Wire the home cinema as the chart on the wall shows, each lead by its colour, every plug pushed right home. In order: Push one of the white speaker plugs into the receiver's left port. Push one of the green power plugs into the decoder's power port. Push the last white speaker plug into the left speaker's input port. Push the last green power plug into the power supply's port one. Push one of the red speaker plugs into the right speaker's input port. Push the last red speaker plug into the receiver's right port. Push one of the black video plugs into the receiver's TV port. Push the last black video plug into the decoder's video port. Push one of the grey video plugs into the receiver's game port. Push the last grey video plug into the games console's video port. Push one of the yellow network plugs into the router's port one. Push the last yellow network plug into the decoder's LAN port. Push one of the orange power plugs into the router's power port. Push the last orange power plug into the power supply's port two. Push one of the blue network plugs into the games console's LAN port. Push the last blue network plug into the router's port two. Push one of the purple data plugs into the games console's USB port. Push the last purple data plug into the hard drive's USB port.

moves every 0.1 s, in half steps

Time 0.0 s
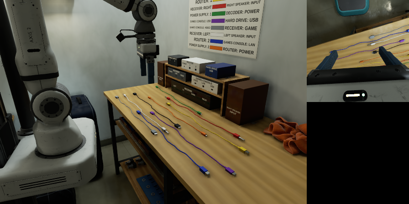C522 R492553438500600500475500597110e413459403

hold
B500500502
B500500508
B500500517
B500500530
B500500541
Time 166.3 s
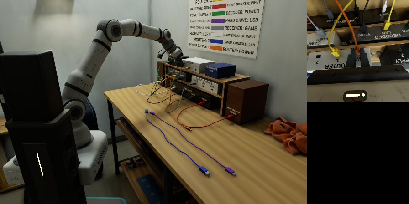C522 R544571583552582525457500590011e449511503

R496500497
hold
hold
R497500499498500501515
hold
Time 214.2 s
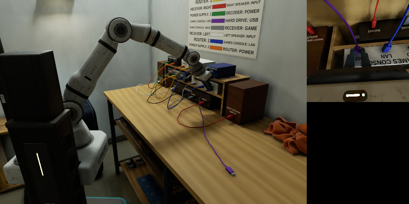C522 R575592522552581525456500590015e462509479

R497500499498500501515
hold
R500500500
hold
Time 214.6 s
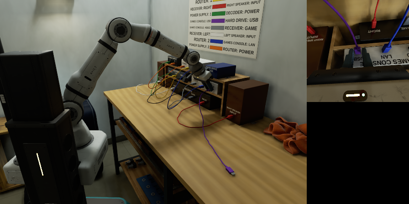C522 R575593522552582525457500590021e462509479

R500498500
hold
hold
hold
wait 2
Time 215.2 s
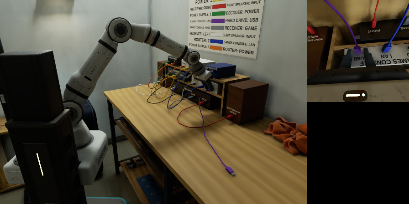C522 R575592522552582525457500590030e462509479

R476470487500504500508
R452440475500510500500
R431424456502520499500
R430438441501530502500
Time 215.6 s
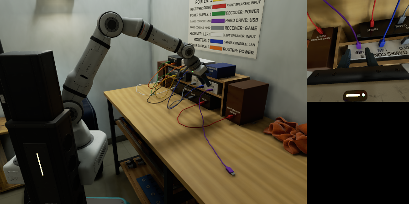C522 R567583517554581521463500593038e452502476

R449460416501536502500
R472476393498538501500
R493492378498538501500
R501498377499538503500
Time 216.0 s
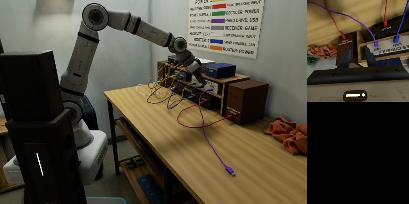C522 R560577500557582509484500599038e442496469

R503500376501536502500
R503502376500536500500
R503500376499536498500
R503500376498536501500
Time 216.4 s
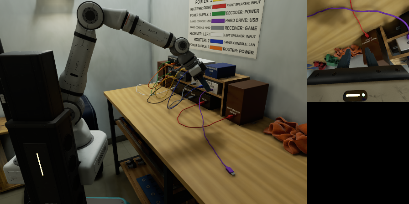C522 R560577472557582493513499599038e440495464

R503502376498536501500
R501502377498536501500
R501500377500536500500
R501500377500536500500
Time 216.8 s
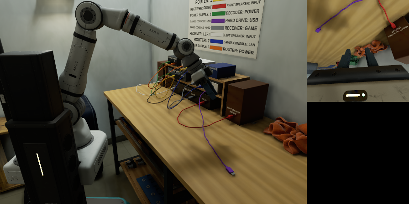C522 R560577447553582479537499593038e442496459

R501502377498536501500
R500504379498536501500
R500518382498536501500
R500534386499538498500
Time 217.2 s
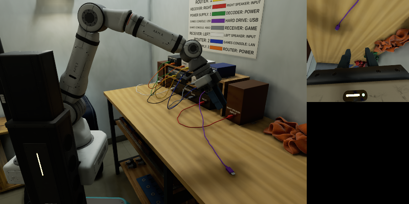C522 R560578422546582466559500581038e446498453

R498558401500538500500
R499574416500538500500
R498588429498536501500
R498592441497534499500
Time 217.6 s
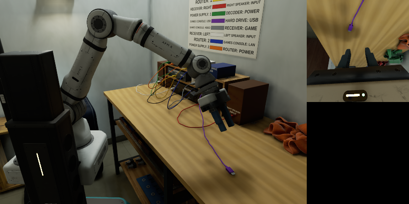C522 R560592404536582456578500562038e456504448

R498584452499530498500
R497570463500524500500
R498550474500516500500
R498536483500512500500
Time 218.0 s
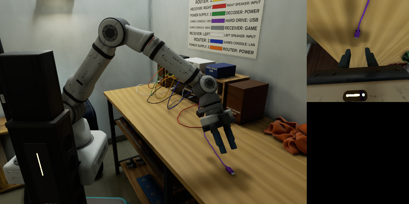C522 R559607396527582450588500548038e465511444

R499520489
R499512494500504500500
hold
R500500500
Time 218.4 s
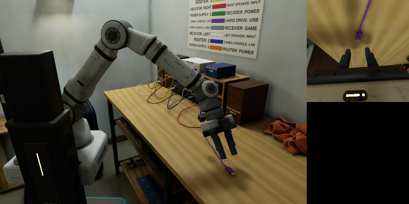C522 R559610394526582449590500545038e467512443

hold
hold
R503512501498510501497
R506528499498520501495
R509546500500528500500
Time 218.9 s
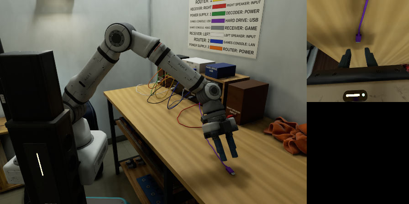C522 R560614394521582446593500536033e470515444

R508552498500530500500
R506546499500520500500
R504536500500508500500
R500520500
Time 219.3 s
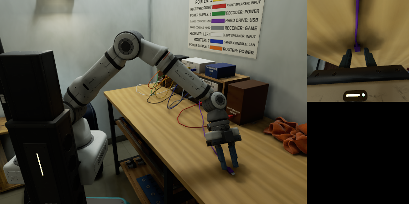C522 R561622394514582444597500525033e477521443

R500514500
hold
hold
hold
R498500501500500500467
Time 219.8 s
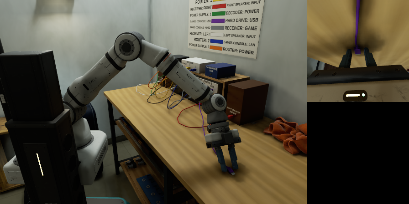C522 R561624394514582444597500525033e478522443

hold
hold
hold
hold
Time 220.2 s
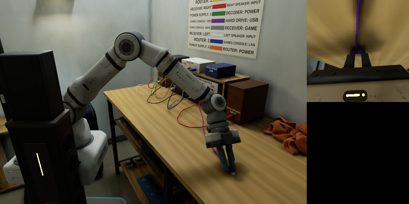C522 R561624394514582444597500525015e478522443

hold
hold
hold
R501476506
R500452518500498500500
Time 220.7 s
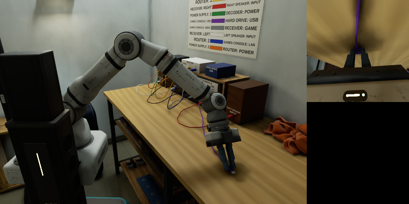C522 R561621394514582444597500525015e477521443

R498438546500486500500
R497442571500472500500
R497448589500464500500
R496454591500460500500
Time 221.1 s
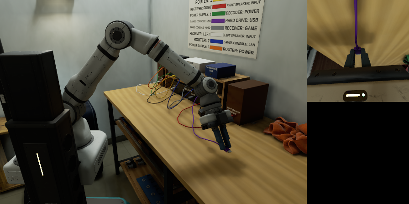C522 R560610409525582448590500543015e469513450

R497460593500460500500
R495460594500460500500
R495458594500460500500
R495458594500460500500
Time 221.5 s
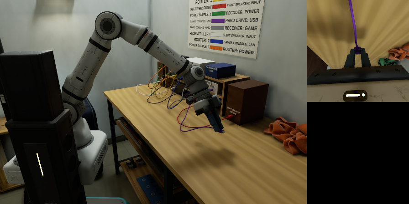C522 R560601428539581457574500567015e459505456

R495460594501460502500
R494460597501460502500
R494460597500460500500
R493458595502460499500
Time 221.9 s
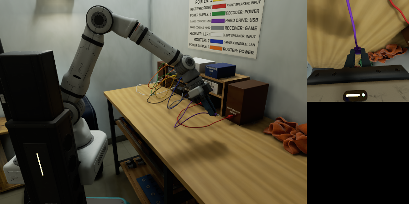C522 R559593448549581469552501585015e450499461

R493460595502460499500
R493460595500460500500
R494460597500460500500
R494458597500460500500
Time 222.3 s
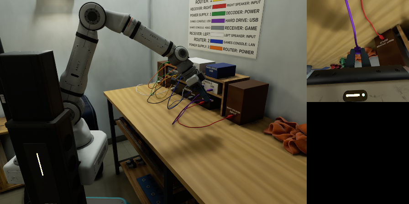C522 R557585467556581484527501596015e442496464

R492458596500460500500
R492458596500460500500
R492460596503460501500
R492460596503460501500
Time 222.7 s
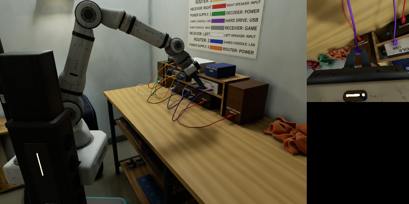C522 R556577484558581498502501600015e437494466

R490458597500458500500
R490460597500458500500
R492460597500460500500
R499466597502462499500
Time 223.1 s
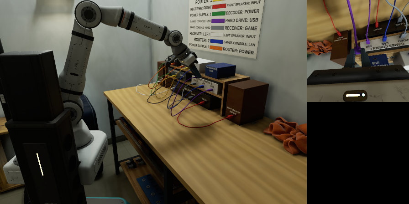C522 R554569504556581515474501596015e436494469

R518486591502468499500
R537506580500476500500
R548524557500486500500
R545526533
